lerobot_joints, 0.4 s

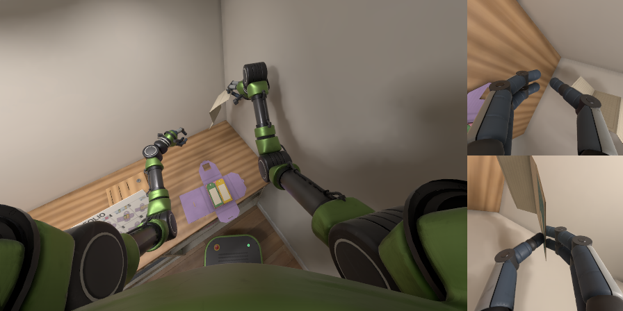R joints -11 43 84 -2 -101 -43, 795 -32 1283, 68 54 -50, 14 57 81, 0, tips 0 -8 145, 12 5 146, -12 5 146. L joints 17 12 81 83 -46 97, 710 257 1048, 65 -35 -68, 60 -32 73, 14, tips 0 16 145, 12 -15 147, -12 -15 147. Torso joints 785. Base. Camera 106 -3 1776, 53 -3 -85, -6 -100 0
{"right_j1.pos": -10.8, "right_j2.pos": 42.8, "right_j3.pos": 84.3, "right_j4.pos": -2.1, "right_j5.pos": -101.4, "right_j6.pos": -42.6, "right_grip.pos": 0, "right_thumb_x.pos": 0.0, "right_thumb_y.pos": -8.2, "right_thumb_z.pos": 144.8, "right_index_x.pos": 11.5, "right_index_y.pos": 5.2, "right_index_z.pos": 146.2, "right_middle_x.pos": -11.5, "right_middle_y.pos": 4.7, "right_middle_z.pos": 146.2, "left_j1.pos": 17.2, "left_j2.pos": 12.1, "left_j3.pos": 81.2, "left_j4.pos": 83.0, "left_j5.pos": -45.6, "left_j6.pos": 97.4, "left_grip.pos": 11, "left_thumb_x.pos": 0.0, "left_thumb_y.pos": 16.0, "left_thumb_z.pos": 145.5, "left_index_x.pos": 11.5, "left_index_y.pos": -15.3, "left_index_z.pos": 146.6, "left_middle_x.pos": -11.5, "left_middle_y.pos": -15.3, "left_middle_z.pos": 146.7, "t1.pos": 784.7, "forward.pos": 0.0, "left.pos": 0.0, "turn_left.pos": 0.0}

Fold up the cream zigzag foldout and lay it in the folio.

{"right_j1.pos": -9.7, "right_j2.pos": 27.3, "right_j3.pos": 101.7, "right_j4.pos": 4.0, "right_j5.pos": -101.3, "right_j6.pos": -54.4, "right_grip.pos": 0, "right_thumb_x.pos": 0.0, "right_thumb_y.pos": 2.5, "right_thumb_z.pos": 139.7, "right_index_x.pos": 11.5, "right_index_y.pos": -2.7, "right_index_z.pos": 142.1, "right_middle_x.pos": -11.5, "right_middle_y.pos": -4.3, "right_middle_z.pos": 142.0, "left_j1.pos": 17.2, "left_j2.pos": 12.1, "left_j3.pos": 81.3, "left_j4.pos": 83.0, "left_j5.pos": -45.6, "left_j6.pos": 97.5, "left_grip.pos": 11, "left_thumb_x.pos": 0.0, "left_thumb_y.pos": 16.4, "left_thumb_z.pos": 145.6, "left_index_x.pos": 11.5, "left_index_y.pos": -15.1, "left_index_z.pos": 146.6, "left_middle_x.pos": -11.5, "left_middle_y.pos": -15.6, "left_middle_z.pos": 146.6, "t1.pos": 784.7, "forward.pos": 0.0, "left.pos": 0.0, "turn_left.pos": 0.0}
